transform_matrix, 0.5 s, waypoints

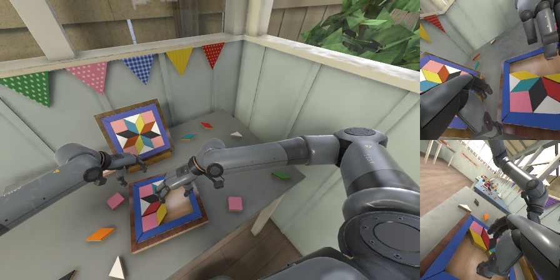R 421 13 97, 1 24 -97, 0 97 24, 65, tips 16 6 123, 27 87 125, 6 88 125, -13 40 66. L 560 155 87, -1 1 -100, -60 80 1, 66, tips 17 -5 123, 27 -88 125, 6 -89 125, -13 -40 66. Base. Camera 129 -24 625, 69 -22 -69, -30 -95 0
right matrix: -1.000 -0.002 0.014 0.421 0.002 0.971 0.239 0.013 -0.014 0.239 -0.971 0.097; gripper: 0.065; thumb: 0.016 0.006 0.123; index: 0.027 0.087 0.125; middle: 0.006 0.088 0.125; ring: -0.013 0.040 0.066
left matrix: -0.799 -0.602 -0.010 0.560 -0.602 0.799 0.008 0.155 0.003 0.012 -1.000 0.087; gripper: 0.066; thumb: 0.017 -0.005 0.123; index: 0.027 -0.088 0.125; middle: 0.006 -0.089 0.125; ring: -0.013 -0.040 0.066
base: 0.000 0.000 0.000

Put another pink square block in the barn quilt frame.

right matrix: -0.983 0.180 0.029 0.420 0.182 0.977 0.112 -0.106 -0.008 0.116 -0.993 0.091; index: 0.027 0.088 0.125
left matrix: -0.799 -0.602 -0.010 0.559 -0.602 0.799 0.009 0.155 0.003 0.013 -1.000 0.087; index: 0.028 -0.088 0.125; ring: -0.013 -0.040 0.067
base: 0.000 0.000 -0.001
